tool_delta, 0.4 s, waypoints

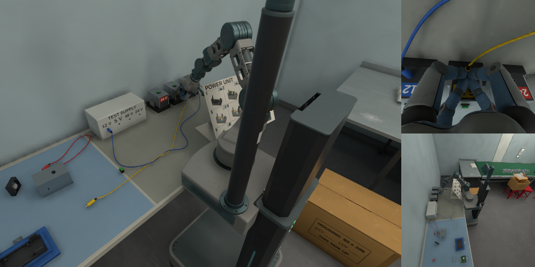R -76 673 1180, -43 85 30, -90 -37 -22, 4, tips 0 -15 154, 13 0 154, 0 9 151, -8 0 151. Base. Camera 735, 3 63 78, 100 -5 0

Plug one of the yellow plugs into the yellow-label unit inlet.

R494505498493491499496t500526482i463500467m500468472r531500473 B500500500
